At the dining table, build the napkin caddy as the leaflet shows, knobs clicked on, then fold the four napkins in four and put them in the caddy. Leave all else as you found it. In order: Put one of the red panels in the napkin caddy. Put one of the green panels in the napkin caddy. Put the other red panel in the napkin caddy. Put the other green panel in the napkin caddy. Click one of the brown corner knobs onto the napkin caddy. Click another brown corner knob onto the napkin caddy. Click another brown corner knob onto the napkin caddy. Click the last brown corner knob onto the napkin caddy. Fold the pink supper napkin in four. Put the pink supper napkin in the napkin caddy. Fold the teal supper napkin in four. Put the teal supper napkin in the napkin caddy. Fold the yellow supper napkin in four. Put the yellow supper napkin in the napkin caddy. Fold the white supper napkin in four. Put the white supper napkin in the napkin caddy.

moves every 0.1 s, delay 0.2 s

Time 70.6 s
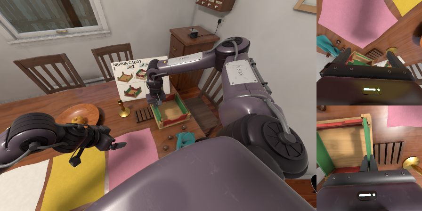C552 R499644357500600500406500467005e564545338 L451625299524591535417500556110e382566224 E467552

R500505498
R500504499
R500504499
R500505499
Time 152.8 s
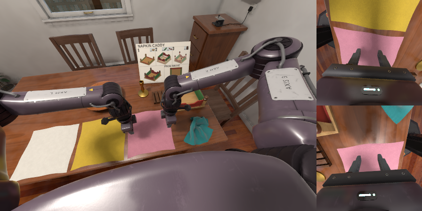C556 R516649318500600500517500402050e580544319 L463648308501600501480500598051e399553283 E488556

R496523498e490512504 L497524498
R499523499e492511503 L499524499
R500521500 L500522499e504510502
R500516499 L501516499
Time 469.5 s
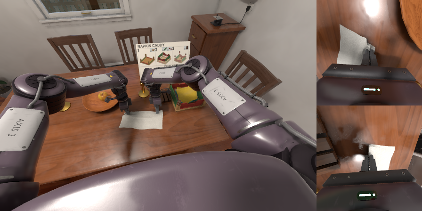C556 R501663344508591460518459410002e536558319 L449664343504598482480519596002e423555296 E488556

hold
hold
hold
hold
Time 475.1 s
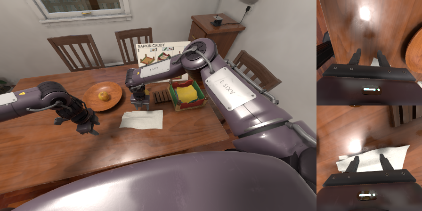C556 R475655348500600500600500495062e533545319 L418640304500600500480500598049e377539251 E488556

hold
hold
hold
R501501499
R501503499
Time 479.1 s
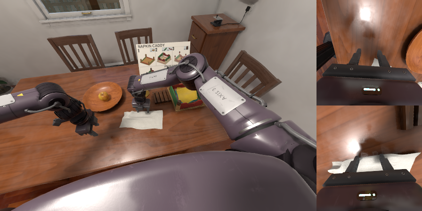C556 R475666349500600500600500496062e531555318 L418640304500600500480500598049e377539251 E488556

hold
R501501499
hold
hold
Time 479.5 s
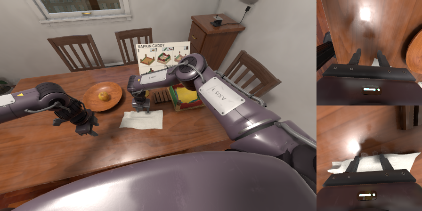C556 R475666349500600500600500496060e531555318 L417640304500600500480500598049e377539251 E488556

R502502499
hold
R502501499501500500492
hold
R501502499500500501500
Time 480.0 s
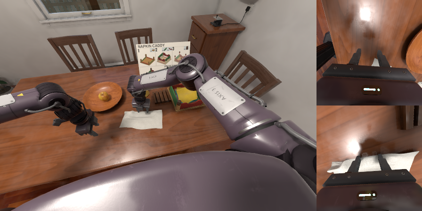C556 R475666349500600500600500496046e531555318 L417640304500600500480500598049e377539251 E488556

hold
R501501499500500500492
hold
hold
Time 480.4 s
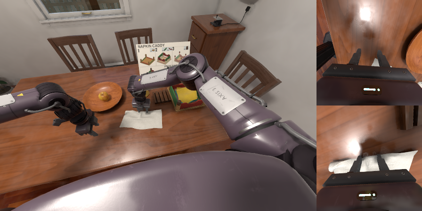C556 R475666349500600500600500496038e531555318 L417640304500600500480500598049e377539251 E488556

hold
R501501499500500501492
hold
hold
hold
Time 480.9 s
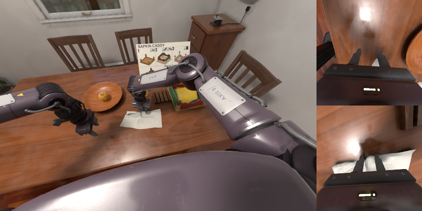C556 R475666349500600500600500496030e531555319 L417640304500600500480500598049e377539251 E488556

R500502499501500500490
R500502499501500500490
R501502498
hold
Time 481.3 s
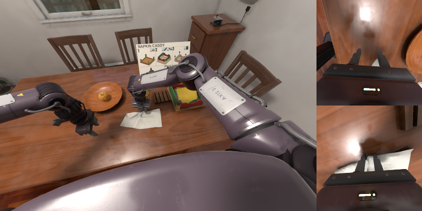C556 R475666349500600501600500496021e531555318 L417640304500600500480500598049e377539251 E488556

R501502498500500501492
hold
hold
hold
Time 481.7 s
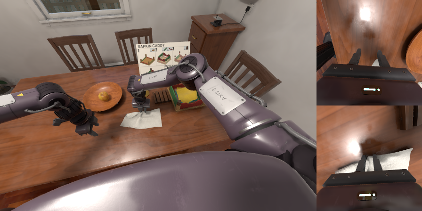C556 R475666349500600501600500496021e531555319 L417640304500600500480500598049e377539251 E488556

R501501498
hold
R502502499
hold
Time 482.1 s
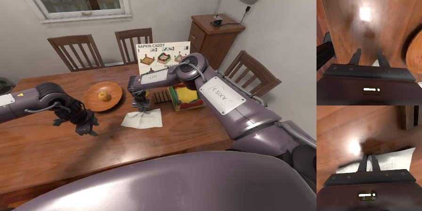C556 R475666349499600501600501496014e532555319 L418640304500600500480500598049e377539251 E488556

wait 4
R502502499500500500510
hold
hold
R502501499
R502501498500500500510
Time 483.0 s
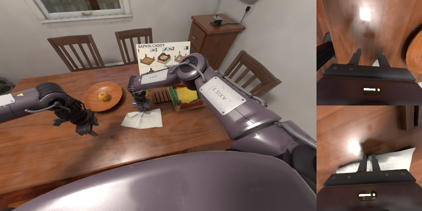C556 R475666349499600500600501496023e531555319 L418640304500600500480500598049e377539251 E488556

R502502498
hold
hold
R502502499500500500511
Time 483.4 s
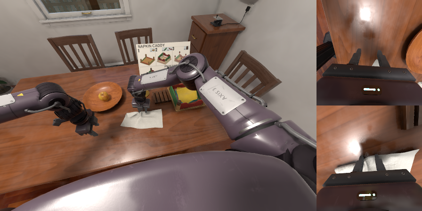C556 R475666349499600500600501496033e531555319 L418640304500600500480500598049e377539251 E488556

hold
hold
hold
R502502498500500500510
hold
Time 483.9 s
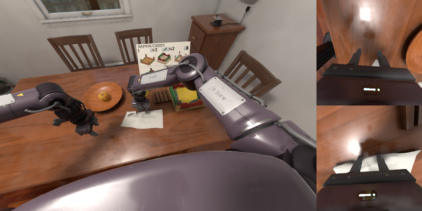C556 R475666349500600500600500495044e531555319 L418640304500600500480500598049e377539251 E488556

hold
hold
R502501499500499500510
R502502499
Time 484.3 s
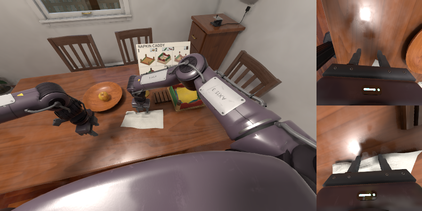C556 R475666349500600500600500495054e531555318 L418640304500600500480500598049e377539251 E488556

hold
hold
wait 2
R502499499500501501500 L502500501
R502495499500502501500 L503500503
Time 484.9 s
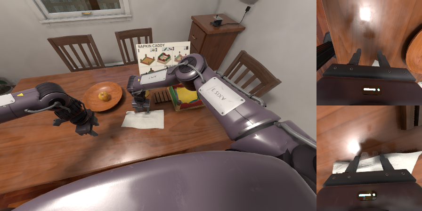C556 R475666349500600500600500496063e531555318 L418640304500600500480500598049e377539251 E488556

R502489499500503501500 L504499505
R501484499500503500500 L506499506
R501481499501504500500 L507499507
R502481499500505500500 L508499508
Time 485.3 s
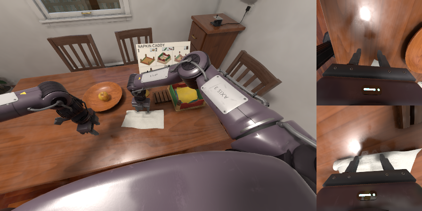C556 R475662348500600500600500492064e533553319 L419640306500600500480500598049e378539253 E488556

R505484499500507500500 L509500510500501500500
R508487500500510500497 L510501511
R509491499500513500500 L511501511500502500500
R510495499500515500500 L511501511500502500503
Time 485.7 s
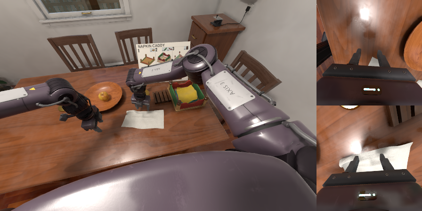C556 R477655348500600500598501481064e537549320 L422641310500600500481500598049e381539259 E488556

R510497498500515500500 L512501512500502500500
R511498498500516500500 L512502511500502500500
R511499498500516500500 L512503511500503500500
R512500499500516500496 L512502511501503500500
